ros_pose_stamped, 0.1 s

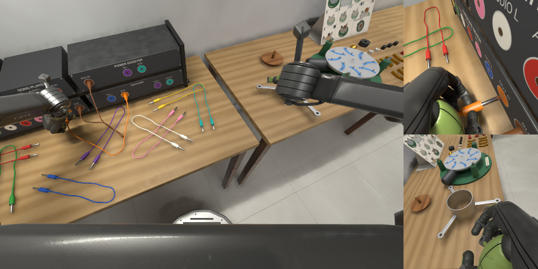R 523 -242 269, 71 23 -67, 17 -97 -17, 14, tips 17 27 106, 17 68 108, 6 44 74, -10 40 66, -22 39 59. L 513 560 55, 44 1 -90, 39 -90 19, 1, tips 19 -34 106, 19 -55 108, 6 -46 62, -10 -44 55, -22 -42 50. Base. Head 0 58. Camera 92 1 640, 52 0 -85, 0 -100 0
right_pose: {position: {x: 0.5231, y: -0.2417, z: 0.2691}, orientation: {x: -0.913, y: -0.044, z: -0.392, w: 0.109}}
right_gripper: {position: 0.0141}
right_thumb: {thumb_x: 0.0167, thumb_y: 0.0265, thumb_z: 0.1064}
right_index: {index_x: 0.0171, index_y: 0.0677, index_z: 0.1078}
right_middle: {middle_x: 0.0060, middle_y: 0.0436, middle_z: 0.0745}
right_ring: {ring_x: -0.0099, ring_y: 0.0401, ring_z: 0.0658}
right_little: {little_x: -0.0217, little_y: 0.0393, little_z: 0.0591}
left_pose: {position: {x: 0.5133, y: 0.5596, z: 0.0551}, orientation: {x: 0.949, y: 0.218, z: 0.221, w: 0.048}}
left_gripper: {position: 0.0014}
left_thumb: {thumb_x: 0.0190, thumb_y: -0.0340, thumb_z: 0.1061}
left_index: {index_x: 0.0188, index_y: -0.0552, index_z: 0.1081}
left_middle: {middle_x: 0.0064, middle_y: -0.0455, middle_z: 0.0619}
left_ring: {ring_x: -0.0099, ring_y: -0.0437, ring_z: 0.0553}
left_little: {little_x: -0.0220, little_y: -0.0417, little_z: 0.0504}
base: {forward: 0.0000, left: 0.0000, turn_left: 0.000}
head: {pan: 0.002, tilt: 1.017}

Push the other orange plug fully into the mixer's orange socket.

right_pose: {position: {x: 0.5232, y: -0.2416, z: 0.2690}, orientation: {x: -0.912, y: -0.043, z: -0.392, w: 0.110}}
right_gripper: {position: 0.0143}
right_index: {index_x: 0.0170, index_y: 0.0675, index_z: 0.1077}
right_middle: {middle_x: 0.0060, middle_y: 0.0436, middle_z: 0.0744}
right_ring: {ring_x: -0.0099, ring_y: 0.0399, ring_z: 0.0656}
right_little: {little_x: -0.0215, little_y: 0.0395, little_z: 0.0583}
left_pose: {position: {x: 0.5203, y: 0.5624, z: 0.0555}, orientation: {x: 0.949, y: 0.218, z: 0.221, w: 0.048}}
left_gripper: {position: 0.0000}
left_thumb: {thumb_x: 0.0194, thumb_y: -0.0465, thumb_z: 0.0987}
left_index: {index_x: 0.0225, index_y: -0.0371, index_z: 0.0960}
left_middle: {middle_x: 0.0064, middle_y: -0.0453, middle_z: 0.0614}
left_ring: {ring_x: -0.0100, ring_y: -0.0438, ring_z: 0.0551}
left_little: {little_x: -0.0216, little_y: -0.0416, little_z: 0.0506}
base: {forward: 0.0002, left: 0.0000, turn_left: 0.000}
